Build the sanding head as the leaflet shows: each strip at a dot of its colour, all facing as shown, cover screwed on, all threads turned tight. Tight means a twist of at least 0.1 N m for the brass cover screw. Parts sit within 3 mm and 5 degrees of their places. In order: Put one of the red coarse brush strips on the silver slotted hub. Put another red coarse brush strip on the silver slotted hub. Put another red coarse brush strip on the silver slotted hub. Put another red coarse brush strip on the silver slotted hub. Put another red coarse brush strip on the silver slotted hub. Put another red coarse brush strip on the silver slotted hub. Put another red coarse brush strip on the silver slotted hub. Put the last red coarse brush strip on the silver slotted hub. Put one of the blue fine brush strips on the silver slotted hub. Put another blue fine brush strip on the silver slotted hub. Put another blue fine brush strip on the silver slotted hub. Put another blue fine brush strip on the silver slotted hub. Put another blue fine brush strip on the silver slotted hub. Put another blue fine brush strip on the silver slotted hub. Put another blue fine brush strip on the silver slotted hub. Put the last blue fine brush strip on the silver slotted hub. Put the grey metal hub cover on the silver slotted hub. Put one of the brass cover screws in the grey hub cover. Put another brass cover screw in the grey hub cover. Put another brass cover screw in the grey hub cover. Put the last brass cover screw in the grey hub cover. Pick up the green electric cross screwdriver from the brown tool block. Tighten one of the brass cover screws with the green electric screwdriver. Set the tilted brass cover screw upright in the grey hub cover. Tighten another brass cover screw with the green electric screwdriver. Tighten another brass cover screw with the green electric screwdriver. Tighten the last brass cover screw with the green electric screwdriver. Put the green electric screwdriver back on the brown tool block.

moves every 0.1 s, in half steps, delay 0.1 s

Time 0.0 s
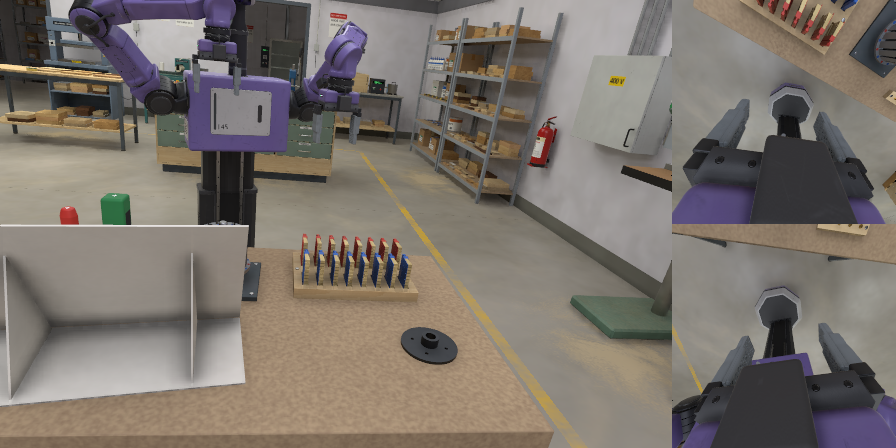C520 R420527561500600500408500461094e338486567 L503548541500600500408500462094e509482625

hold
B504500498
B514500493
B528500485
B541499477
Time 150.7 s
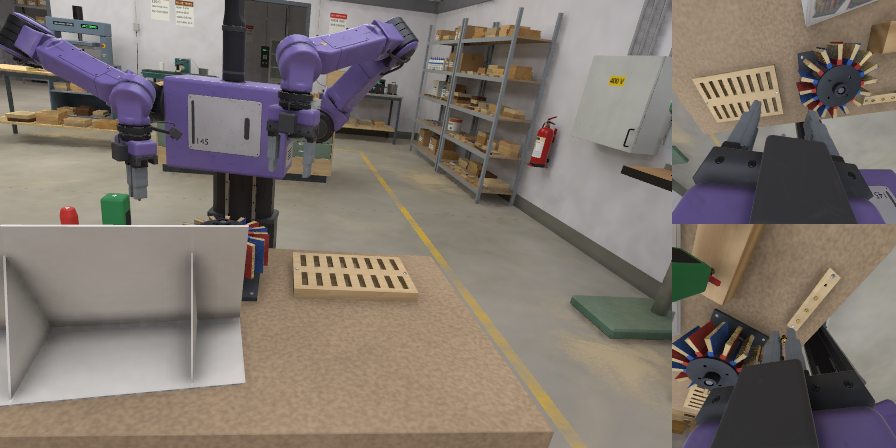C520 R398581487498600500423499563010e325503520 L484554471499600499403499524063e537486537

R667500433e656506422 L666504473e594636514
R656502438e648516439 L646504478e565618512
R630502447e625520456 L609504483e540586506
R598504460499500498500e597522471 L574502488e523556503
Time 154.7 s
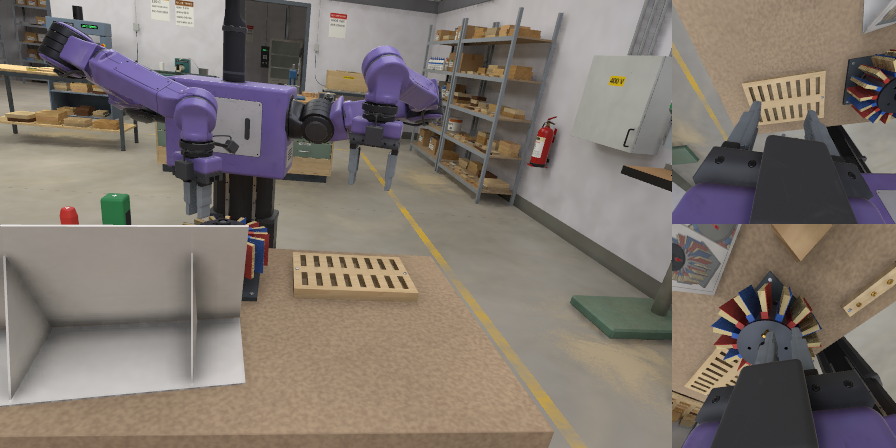C520 R430583476500600500409500542023e353507503 L522555466500600500403500523063e558517540

R330500586500374500500e323550580
R329502587501372502500e327562603
R338502583501378502500e347568618
R354502575502390504500e372564624 L500500500
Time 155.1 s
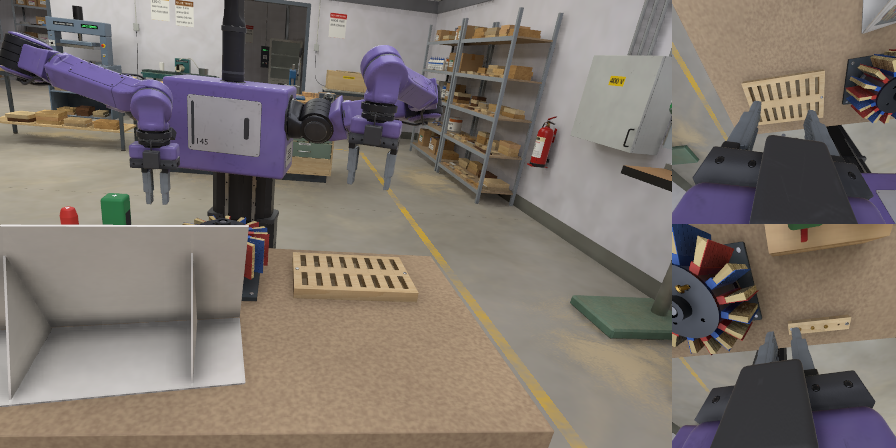C520 R403583489501600500404501474023e323515515 L522554466500600500403500523063e558517540

R384508559502412504500e406554611
R420520541502440504500e442544579
R454546523502464504500
R479576512
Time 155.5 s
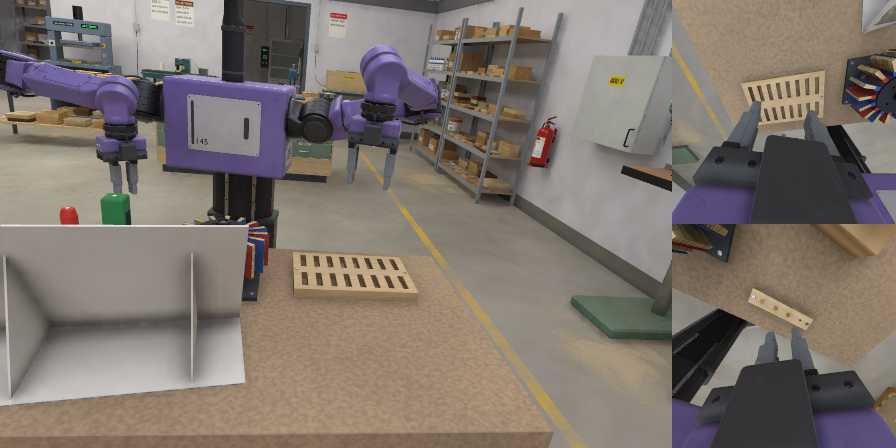C520 R382584499501600500431500427023e305525534 L521554466500600500403500523063e558517540

R493606503
R498626501
R498628501e503554483
R498618501
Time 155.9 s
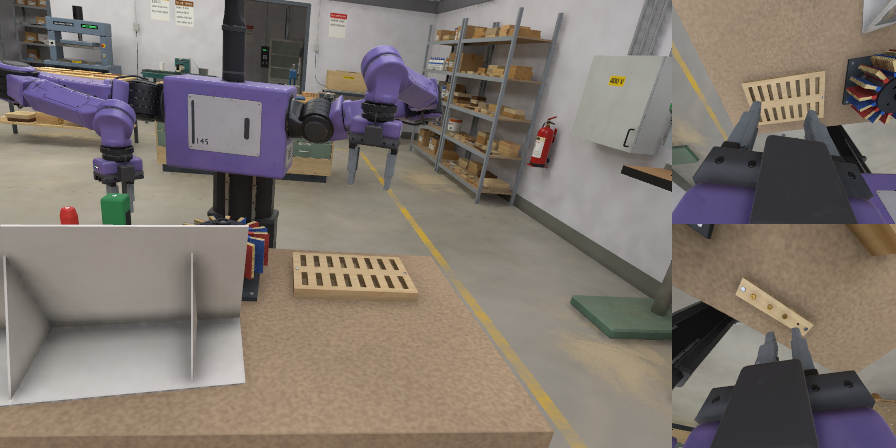C520 R379599501500600501437500422023e304531535 L522554466500600500403500523063e558517540

R499594503
R500566500
R501540502
R500520500
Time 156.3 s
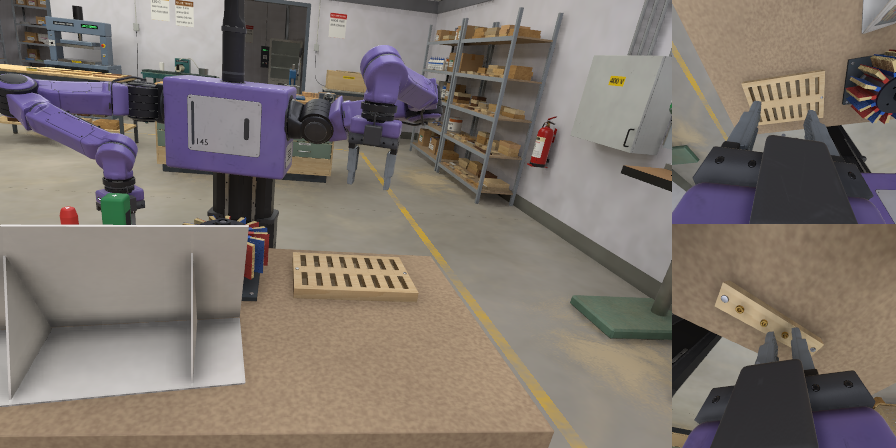C520 R379616501500600501437500422023e305538532 L522554466500600500403500523063e558517540

R500508500
hold
hold
hold
R497500499499500498477
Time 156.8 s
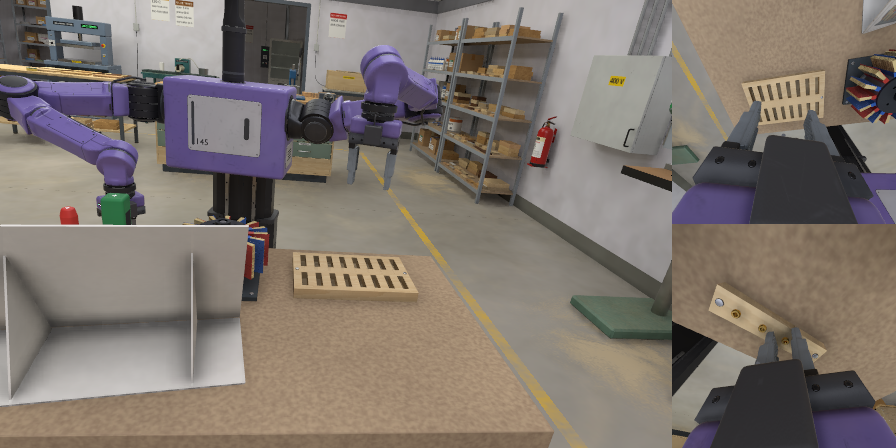C520 R379619501500600500437500422023e305539531 L522554466500600500403500523063e558517540

hold
hold
hold
R500496500
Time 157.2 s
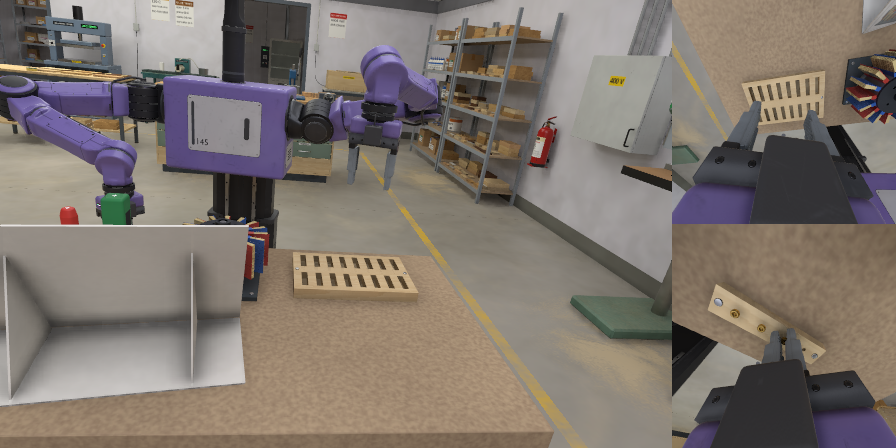C520 R379619501501600500437500422010e304539532 L522554466500600500403500523063e558517540

R500476500
R500448500
R500400500
R502362499e493450519
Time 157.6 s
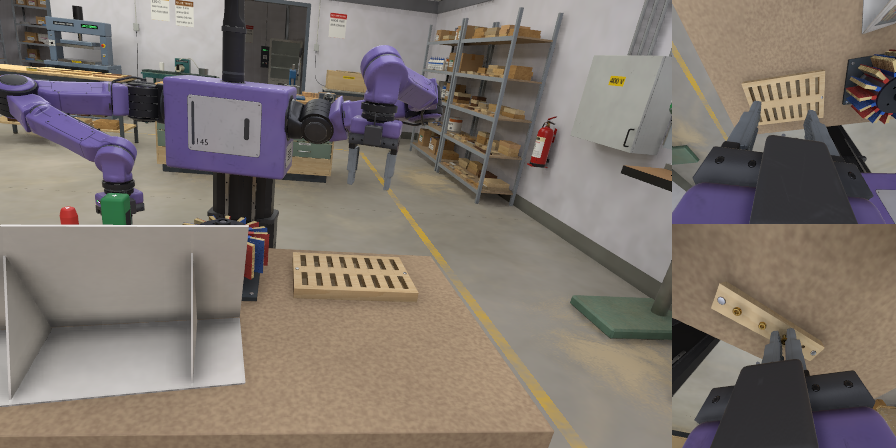C520 R379616501501600500437500422010e304538533 L522554466500600500403500523063e558517540

R505344498e500442513
R517352494501500502500e509440496
R545382484e530438460
R578414469e556438424
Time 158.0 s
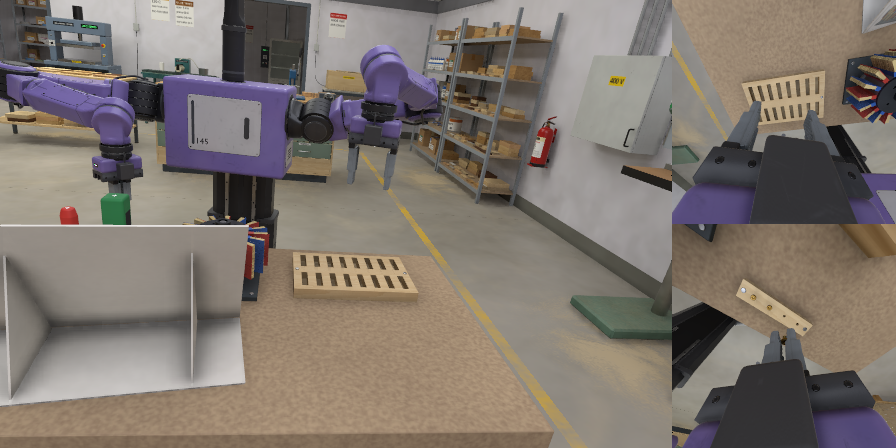C520 R379592500501600499437500423010e303529536 L522554466500600500403500523063e558517540

R617452453e592442388
R647476442e622456372
R667494437e646466372
R674498434e659480386
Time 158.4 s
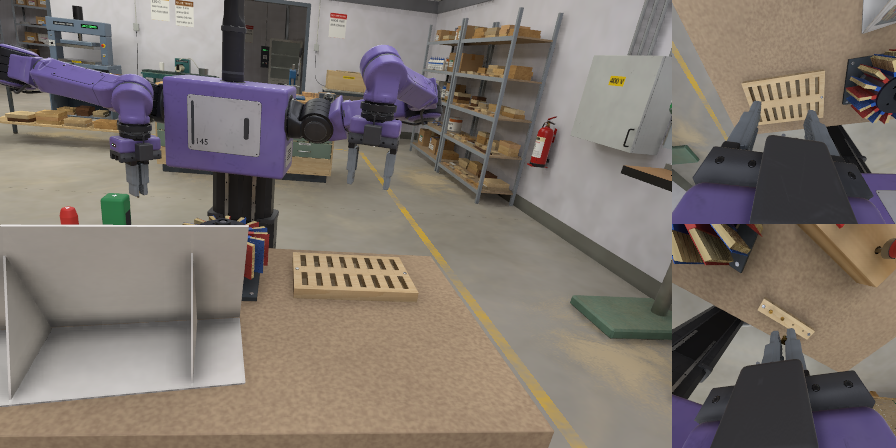C520 R395581494499600500437500423010e317519520 L522554466500600500403500523063e558517540

R676500433e665490405
R674500434e666502425
R671500435e665510442
R661500440e658516461
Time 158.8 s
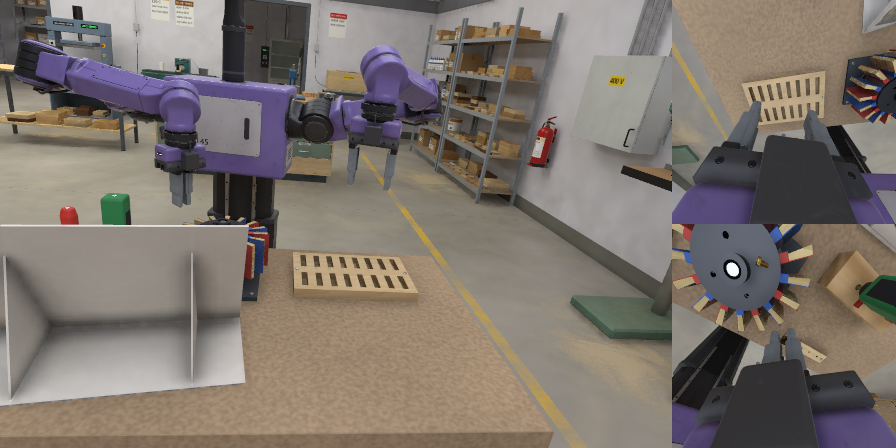C520 R424581483498600501437500422010e344516502 L522554466500600500403500523063e558517540

R637502449e637516477
R605504461e607518489
R565516475
R534528487
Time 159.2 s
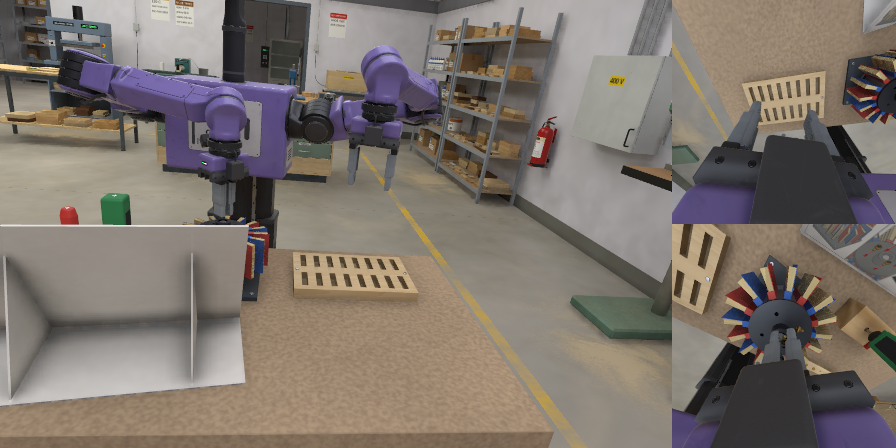C520 R448581474499600501437500422010e368518497 L522555466500600500403500523063e558517540

R512536492
R503532497
R501522497
R500512500
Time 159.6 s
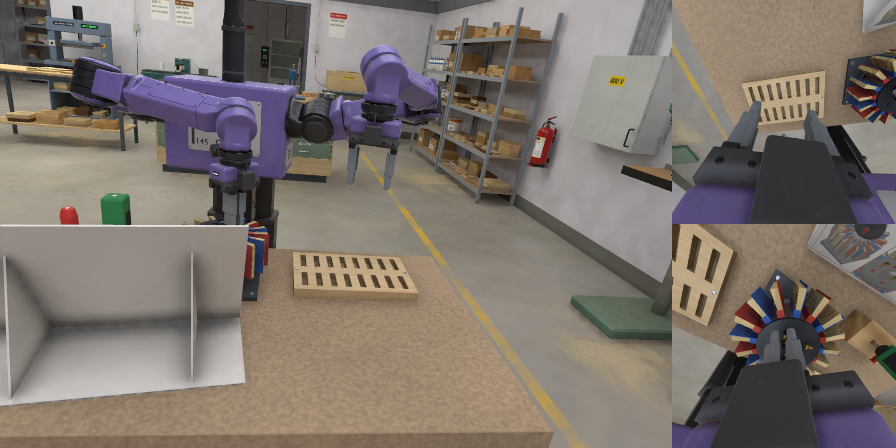C520 R452586472500600500437500423010e373522497 L522554466500600500403500523063e558517540

hold
hold
hold
R497498499
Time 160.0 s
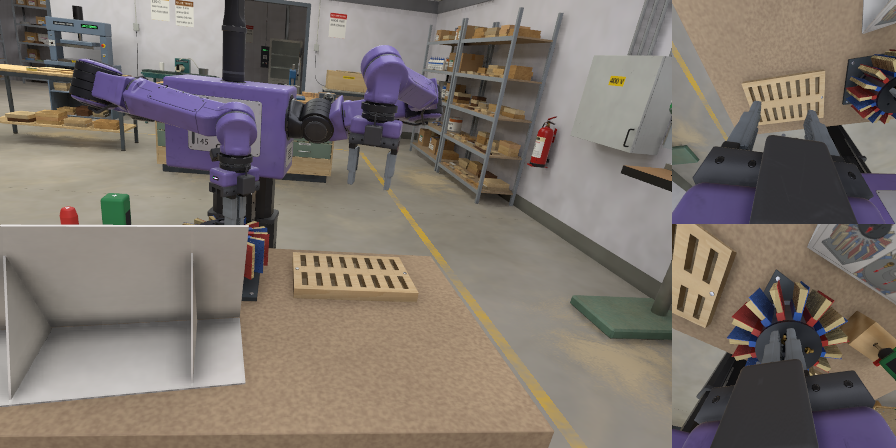C520 R453588472500600500437500422010e373522497 L522554466500600500403500523063e558517540

R497500499
hold
R498502501
R498506501
R498508501
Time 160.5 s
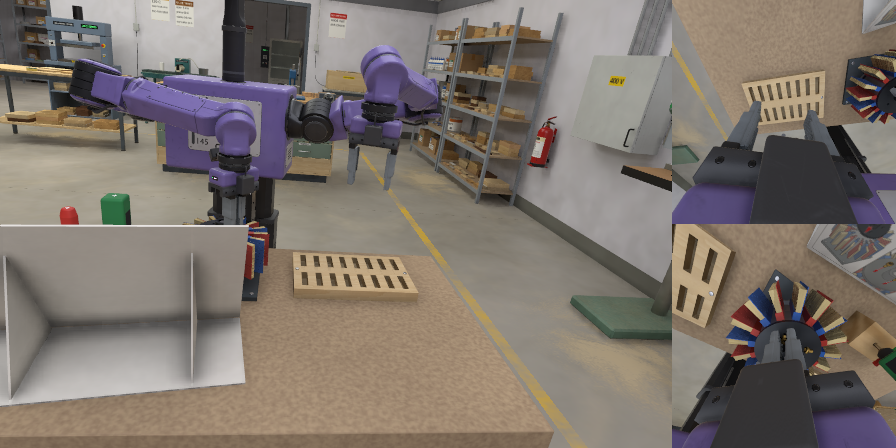C520 R452588472500600500437500423010e373522497 L522554466500600500403500523063e558517540

R498510501
R500510500
hold
hold
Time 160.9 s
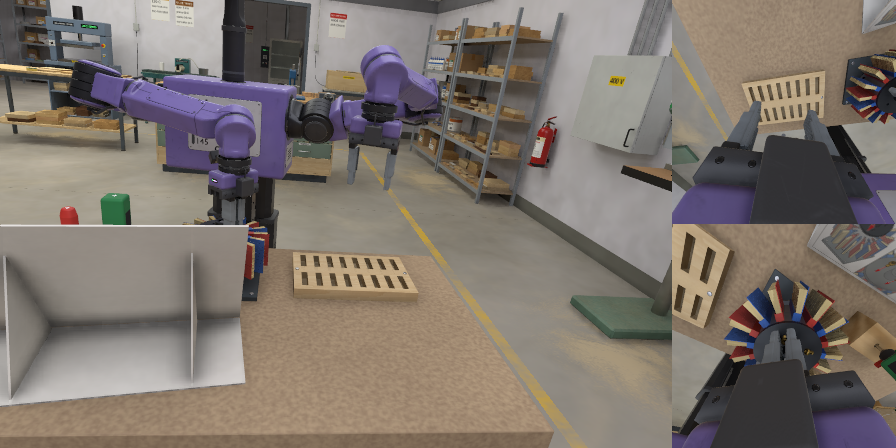C520 R452589472500600500437500423010e372523496 L522554466500600500403500523063e558517540

hold
hold
R498500501502500499510
R498500501502500499508
hold
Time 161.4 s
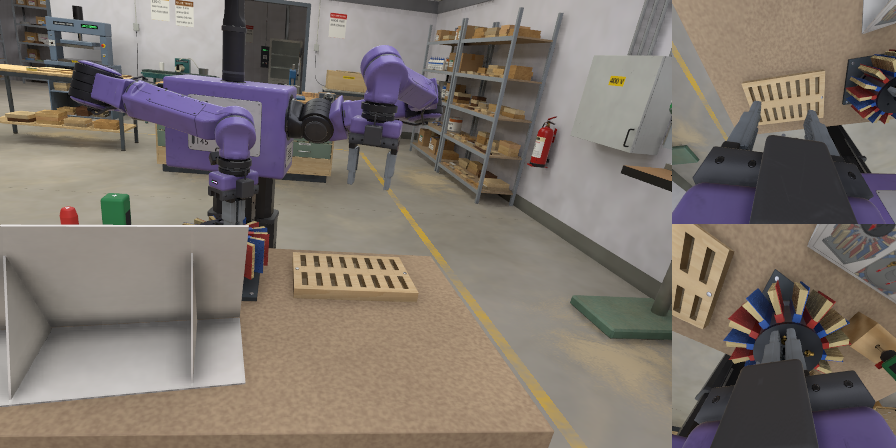C520 R452590472500600500437500423019e373523496 L522554466500600500403500523063e558517540

hold
R500488500
R500470500e499488503
R500458500e499486503
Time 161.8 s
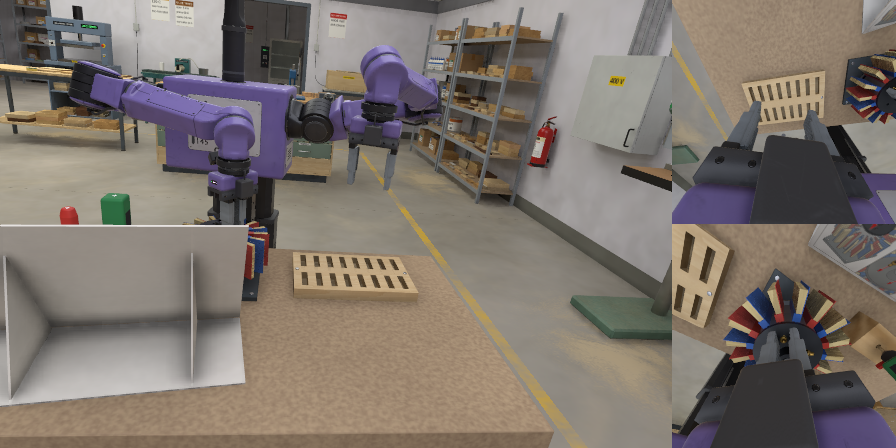C520 R452589472500600501437501423018e372523496 L522554466500600500403500523063e558517540

R500462500
R487474506498490501500
R465488516498476501500
R432496533500452500505
